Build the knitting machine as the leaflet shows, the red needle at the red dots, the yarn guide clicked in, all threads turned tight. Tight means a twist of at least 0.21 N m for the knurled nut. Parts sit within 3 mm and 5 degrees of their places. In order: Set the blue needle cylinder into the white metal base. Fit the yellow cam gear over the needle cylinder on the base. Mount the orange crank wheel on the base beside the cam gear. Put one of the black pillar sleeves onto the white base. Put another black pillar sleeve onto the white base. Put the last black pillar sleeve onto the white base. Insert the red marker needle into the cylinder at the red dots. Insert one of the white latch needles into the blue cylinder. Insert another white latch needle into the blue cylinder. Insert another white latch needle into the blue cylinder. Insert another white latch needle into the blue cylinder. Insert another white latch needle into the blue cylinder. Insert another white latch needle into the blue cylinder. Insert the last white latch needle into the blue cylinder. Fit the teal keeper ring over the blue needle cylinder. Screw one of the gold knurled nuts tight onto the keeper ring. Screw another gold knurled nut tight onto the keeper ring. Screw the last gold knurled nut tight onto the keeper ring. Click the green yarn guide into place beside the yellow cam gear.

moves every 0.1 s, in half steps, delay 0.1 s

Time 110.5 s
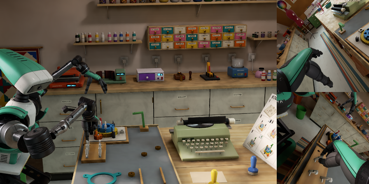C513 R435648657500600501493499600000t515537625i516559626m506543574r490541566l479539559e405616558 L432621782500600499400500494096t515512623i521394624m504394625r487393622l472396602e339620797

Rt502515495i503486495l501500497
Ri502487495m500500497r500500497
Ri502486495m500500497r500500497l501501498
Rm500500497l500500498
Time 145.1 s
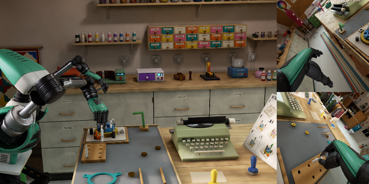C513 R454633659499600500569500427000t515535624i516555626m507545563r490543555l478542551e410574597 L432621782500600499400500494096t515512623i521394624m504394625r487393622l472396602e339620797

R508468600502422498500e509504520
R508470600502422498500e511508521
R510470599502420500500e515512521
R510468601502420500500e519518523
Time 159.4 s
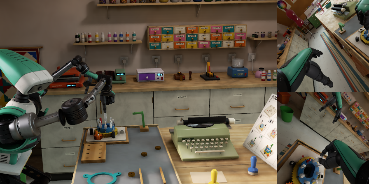C513 R452632721500600503500497600000t516537624i517557626m506545563r490543556l478542551e428604618 L432621782500600499400500494096t515512623i521394624m504394625r487393622l472396602e339620797

R500496500t502512496i501486494
hold
hold
hold
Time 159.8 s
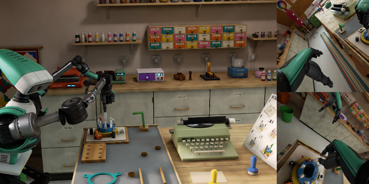C513 R452632721500600504500496600000t516536624i516557625m506545563r490543556l478542551e428604619 L432621782500600499400500494096t515512623i521394624m504394625r487393622l472396602e339620797

R500500500502496500500
R500502498504494500500
R500506498
R500508500502498500500
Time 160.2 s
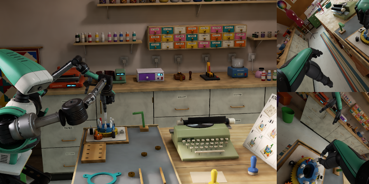C513 R452632721500600505497495600000t516536624i516557625m506545563r490543556l478542551e429605618 L432621782500600499400500494096t515512623i521394624m504394625r487393622l472396602e339620797

R500510500
R498510500
R500498500
hold
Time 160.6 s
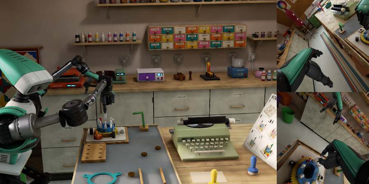C513 R452633721500600506497494600000t516536624i516556625m506545563r490543556l478542551e429606618 L432621782500600499400500494096t515512623i521394624m504394625r487393622l472396602e339620797

hold
hold
hold
hold
R498496500
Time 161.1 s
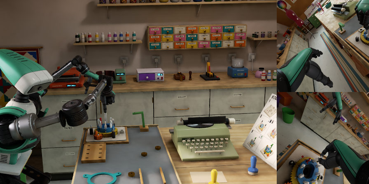C513 R452633721500600506497494600000t516536624i516556625m506545563r490543556l478542551e429606618 L432621782500600499400500494096t515512623i521394624m504394625r487393622l472396602e339620797

R498492500t500513496i502487496
hold
hold
hold
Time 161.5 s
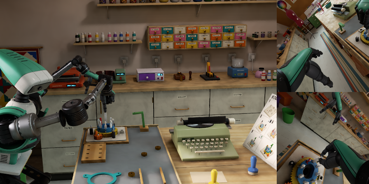C513 R452632721500600506497494600000t515537624i516557626m506545563r490543556l478542551e429605618 L432621782500600499400500494096t515512623i521394624m504394625r487393622l472396602e339620797

hold
R500500498500498500500
R500500498502496502500
R500504498502496502500
R500508498
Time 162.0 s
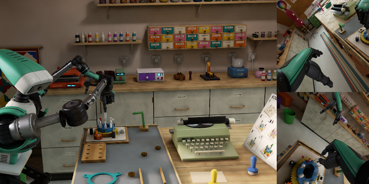C513 R452632721499600506495494600000t515537624i516557626m506545563r490543556l478542551e429606618 L432621782500600499400500494096t515512623i521394624m504394625r487393622l472396602e339620797

R498510500
R498512500
R500512500
R500510500
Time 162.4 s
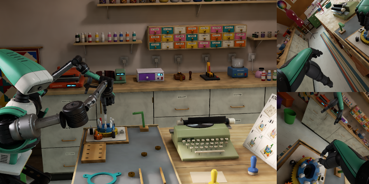C513 R452634721499600506495494600000t515537624i516557626m506545563r490543556l478542551e429607618 L432621782500600499400500494096t515512623i521394624m504394625r487393622l472396602e339620797

R500510500
R500510500
R498510500
R498510500
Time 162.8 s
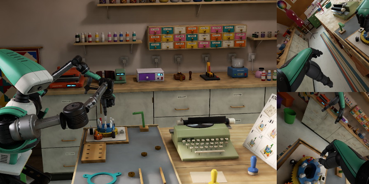C513 R452637721499600506495493600000t515537624i516557626m506545563r490543556l478542551e429608617 L432621782500600499400500494096t515512623i521394624m504394625r487393622l472396602e339620797

R500510500
R500510500
R500510500
R500512500
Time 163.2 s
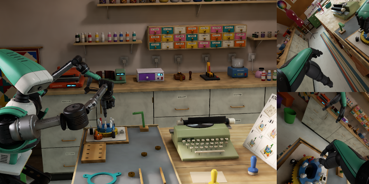C513 R452639721499600506495493600000t515537624i516557626m506545563r490543556l478542551e430610617 L432621782500600499400500494096t515512623i521394624m504394625r487393622l472396602e339620797

R500512500
R500510498
R498510498
R498510500
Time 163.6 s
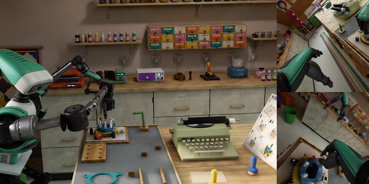C513 R452642721499600506495493600000t515537624i516557626m506545563r490543556l478542551e430611617 L432621782500600499400500494096t515512623i521394624m504394625r487393622l472396602e339620797

R500510500
R500510500
hold
hold
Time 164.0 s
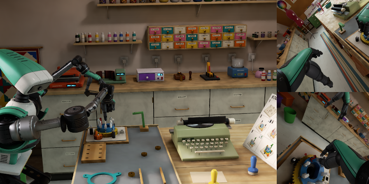C513 R452644721499600507495493600000t515537624i516557626m506545563r490543556l478542551e430612616 L432621782500600499400500494096t515512623i521394624m504394625r487393622l472396602e339620797

R500500500
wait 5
R500498500t501507498i501492497
Rt500501500i500499500
Rt500499500i500501500
Rt500499500i500501500
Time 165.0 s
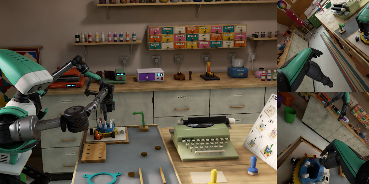C513 R452644721499600506495494600000t514536624i516557626m506545563r490543556l478542551e430612616 L432621782500600499400500494096t515512623i521394624m504394625r487393622l472396602e339620797

Rt500498500i500502500
R500498500t500498500i499503500
R500488500t500495500i499506500m500500502r500499502l500499501
R500480500t501496500m500500504r500498506l500500503
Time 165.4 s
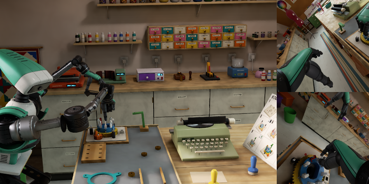C513 R452644721499600506495494600004t514534624i516560626m506545563r490543556l478542551e430612616 L432621782500600499400500494096t515512623i521394624m504394625r487393622l472396602e339620797

R498476500i500503500m500499504r500499504l500499504
R498478500m500499507r500497504l501497504
R500486500m500500504r500498504l501498505
R500494500m500501504
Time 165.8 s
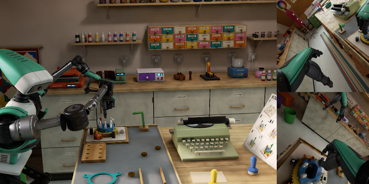C513 R452639721499600506495493600009t515530624i515565626m506544568r490541561l478540555e430610617 L432621782500600499400500494096t515512623i521394624m504394625r487393622l472396602e339620797

Rm500500502
Rm500500502r500501502l500500501
Rm500500502
Rt500495501i499506501m500500502
Rt500483503i499519502
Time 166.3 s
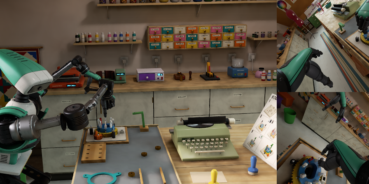C513 R452638721499600506495493600010t515530624i515565626m506544573r490540565l478539559e430610617 L432621782500600499400500494096t515512623i521394624m504394625r487393622l472396602e339620797

Rt500469501i500532500
Rt500466497i501532496
Rt500475496i501520496
hold
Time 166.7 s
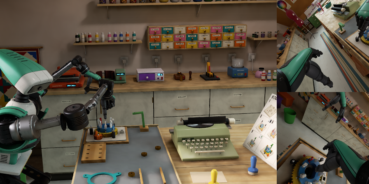C513 R452638721499600506495493600055t515500626i515597626m506544574r490540566l478539559e430610617 L432621782500600499400500494096t515512623i521394624m504394625r487393622l472396602e339620797

hold
hold
R501482488t500502501i500498501
R501468470500502500500t500508502i500492502
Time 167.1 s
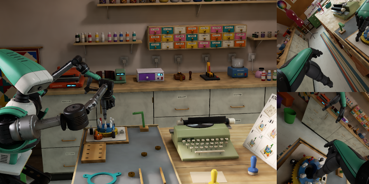C513 R452638721499600506495493600072t515488623i515605624m506544574r490540566l478539559e430610617 L432621782500600499400500494096t515512623i521394624m504394625r487393622l472396602e339620797

R503484434500504500500t500511501i499489501
R506510400498506500500t500513501i499488500e494506406
R509524380498506500500i500489493e487514389
R508526376498506500500i500488486e477520387
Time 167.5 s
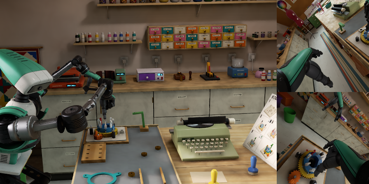C513 R453636708499600506497494600056t515498624i515593625m506544574r490540566l478539559e429610605 L432621782500600499400500494096t515512623i521394624m504394625r487393622l472396602e339620797

R507530378498508500500i501489484e471524395
R507528380496508500500t500500497i501490490e462522402
R505528380496506502500t501505493i502490496e456524408
R507526380498506502500t500510485i501491499e448520412
